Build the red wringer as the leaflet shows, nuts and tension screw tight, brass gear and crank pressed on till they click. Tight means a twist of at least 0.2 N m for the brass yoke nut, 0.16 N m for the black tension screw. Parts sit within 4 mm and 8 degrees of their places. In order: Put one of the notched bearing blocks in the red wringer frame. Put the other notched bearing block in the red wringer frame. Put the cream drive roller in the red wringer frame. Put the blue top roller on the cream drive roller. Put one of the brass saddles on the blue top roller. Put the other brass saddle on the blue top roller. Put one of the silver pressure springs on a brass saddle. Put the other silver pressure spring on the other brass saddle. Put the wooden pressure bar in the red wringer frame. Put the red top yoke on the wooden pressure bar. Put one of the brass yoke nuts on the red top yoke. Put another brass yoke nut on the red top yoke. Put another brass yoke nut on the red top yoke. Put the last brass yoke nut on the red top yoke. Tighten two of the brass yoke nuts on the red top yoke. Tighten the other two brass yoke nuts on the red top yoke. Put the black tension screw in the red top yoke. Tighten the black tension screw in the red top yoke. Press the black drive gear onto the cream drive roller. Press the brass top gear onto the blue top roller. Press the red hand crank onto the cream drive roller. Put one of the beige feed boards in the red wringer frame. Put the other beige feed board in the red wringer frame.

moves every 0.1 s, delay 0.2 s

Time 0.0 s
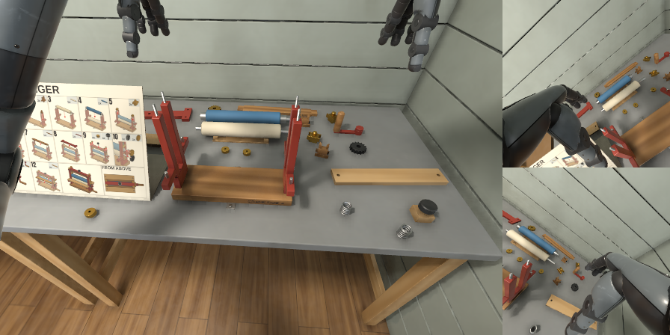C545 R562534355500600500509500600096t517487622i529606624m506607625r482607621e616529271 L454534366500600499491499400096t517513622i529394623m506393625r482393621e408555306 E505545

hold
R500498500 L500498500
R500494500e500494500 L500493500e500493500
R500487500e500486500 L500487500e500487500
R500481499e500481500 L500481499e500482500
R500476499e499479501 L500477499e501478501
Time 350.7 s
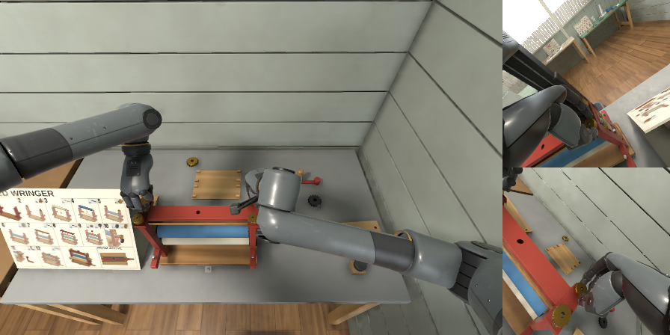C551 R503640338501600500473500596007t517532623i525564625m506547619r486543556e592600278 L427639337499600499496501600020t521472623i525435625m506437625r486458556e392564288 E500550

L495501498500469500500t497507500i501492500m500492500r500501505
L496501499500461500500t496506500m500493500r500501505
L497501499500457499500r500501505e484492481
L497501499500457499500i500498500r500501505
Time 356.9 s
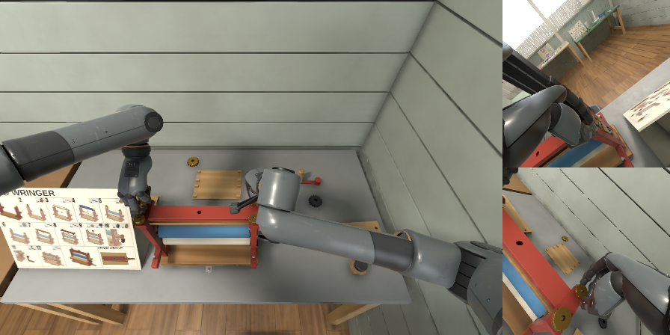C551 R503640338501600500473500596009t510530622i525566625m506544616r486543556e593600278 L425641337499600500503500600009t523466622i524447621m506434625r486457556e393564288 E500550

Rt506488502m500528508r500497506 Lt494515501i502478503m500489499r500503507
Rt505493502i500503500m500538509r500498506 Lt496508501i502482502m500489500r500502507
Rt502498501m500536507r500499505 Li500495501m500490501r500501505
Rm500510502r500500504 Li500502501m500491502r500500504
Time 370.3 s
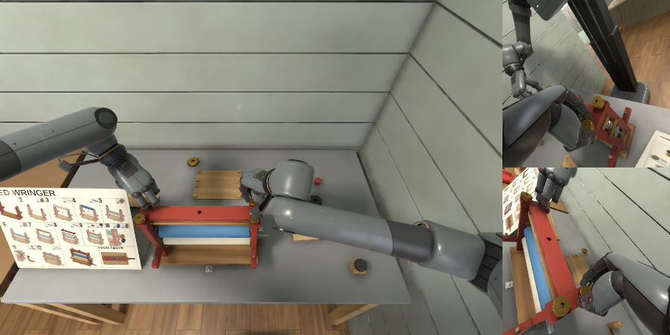C551 R502640337500600500440500580016t517530624i525562625m506563625r487540562e599594279 L427641336500600499418501557018t517473623i525441624m506435624r487460566e384561276 E500550

R501500500500501500500 L501499500500501500500t502481494i499509496m500509496r500500497
R501499501500505500500r500501498 L501499500500506500500t502478493i499511496m500511496r500500497
R501499501500511500500 L501499500500511500500
R501499501500513500500 L500499500500513501500t502475491i499511496m500512495r500500497
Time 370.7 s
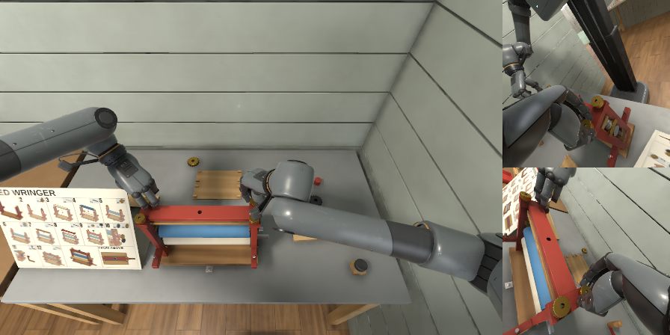C551 R502640337500600500441500581015t517530623i525562624m506563625r487540559e599594279 L427641336500600499419501559016t517471623i524442623m506436624r487460563e384561276 E500550

R501499501500513500500t503532486i499486495m500483491r500501498 L500499501500513501500t502472489i499513495m500514494r500500497
R501499501500508500500t503527490i499489497m500485493 L501499501500508500500t501474490i499511496m500513494
Rt505530488i499488496m500483492r500501499 Lt501473490i499512495m500514494r500499498
Rt506533486i499487495m500481491 Lt501470488i499514494m500515493r500499498
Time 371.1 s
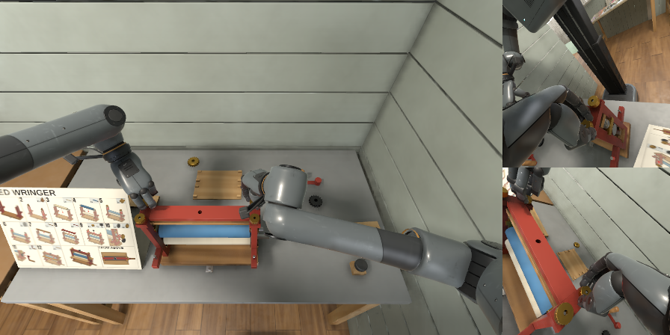C551 R502640337500600499457500590015t515531623i525561624m506564625r487542557e596598278 L427641336500600499431501572014t518470623i524443624m506436624r487460559e386562279 E500550

Rt507535484i499486494m500480490r500501500 Lt502469487i499515494m500516493
R502499501500501500500 L501499500501501500500r500499499
R503499501500506500500 L502499501501506500500t501469487
R503499501500511500500 L502499502500511500500
R504499502500513499500 L503499502500514500500m500516492r500499499
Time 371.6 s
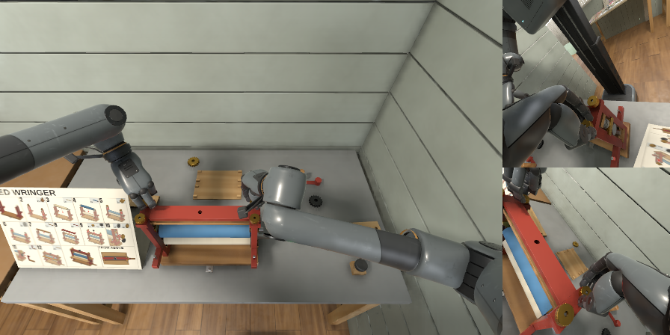C551 R502640337500600499458500591015t515531623i525560624m506563625r486543556e595599277 L427641336500600500432500573013t518469623i524443624m506436624r487459557e387562279 E500550

R504499502500514499500e491506501 L504499502500514501500
R505499502500515500500e491506501 L504499502500514501500
R505499502500514500500 L504498502500514500500
R506499501500509499500t510534485i499488495m500477489 L505498502500509500500
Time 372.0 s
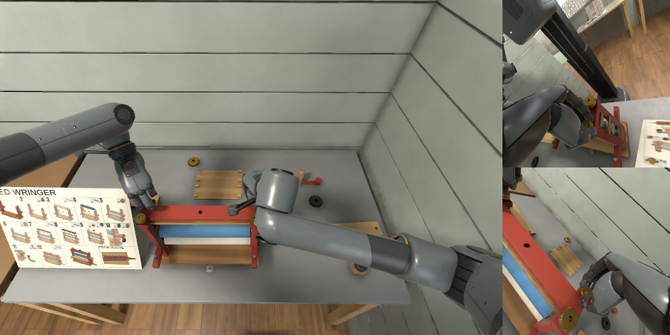C550 R502640337500600499474501597014t513531623i525560624m506565625r486543556e592602277 L428641336500600500446500584013t519469623i524442624m506437624r486458556e390564283 E500550

Lt499471486
hold
hold
R507499501500508500500 Lt497472487m500517492
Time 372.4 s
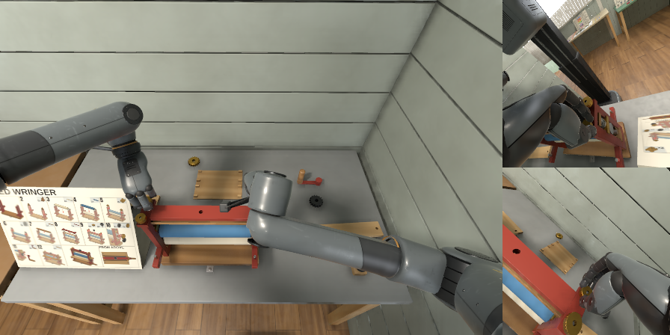C551 R502640337500600499486501599014t512531623i525559623m506565625r486543556e590603277 L428641336500600499457501590011t520467623i524445623m506436624r486458556e391564284 E500550

R507499501500515500500t512534485i499489496
R506499501500518500500
R506499501500518499500
R506499500500517499500
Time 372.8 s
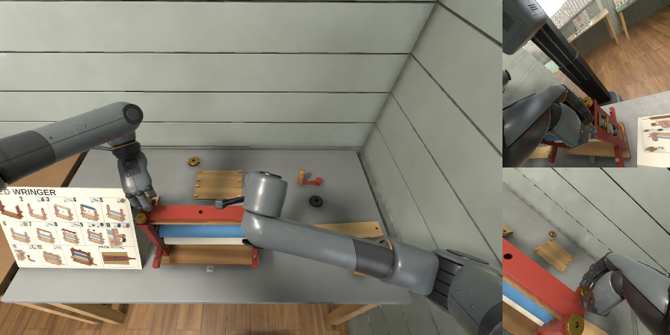C551 R502640337500600500503500600015t513531623i525560624m506565625r486543556e586606276 L428641336500600499457501590011t520467622i524445623m506436624r486458556e391564284 E500550

R505499500500516500500
R506499500500511500500t514534484i499487495 L506498501
Lt496472488i499512495
Rt505530486m500476487
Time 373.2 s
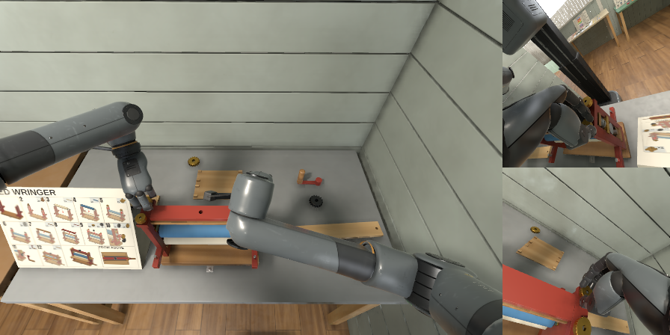C551 R502640337499600500521500598013t516533623i525558623m506565626r486543556e580609276 L428641336500600499457501590011t520467622i524445623m506436624r486458556e392564284 E500550

Rt502529486m500475487
Lt497479491i499509496m500513494
Lt498492498i500503499m500505499
Rt501529487i499490496 Lt500501500i500499500m500499500
Lt500501500i500499500m500499500
L505498501t499501500i500499500m500498500
Lt499502500i500498500m500498500
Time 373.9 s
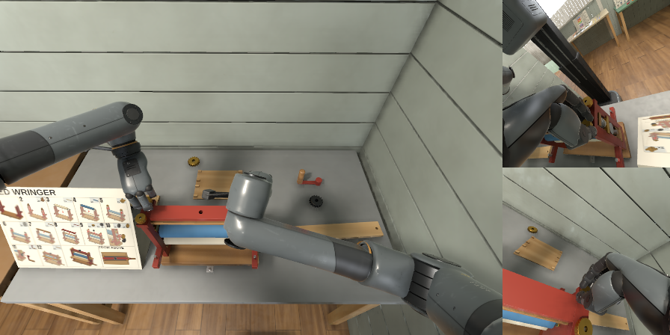C551 R502640337500600500523500597010t521535623i524558623m506565626r486543556e579609276 L428641336500600499457501590015t520469623i524442624m506434624r486458556e391564284 E500550

L505498500501500500500t499506500i501493500m500495500r500501502
Rt500529487 Lt498511500i501485500m500490500r500501505
Lt498508500i502483500r500501505
Li501489500m500496500r500501505
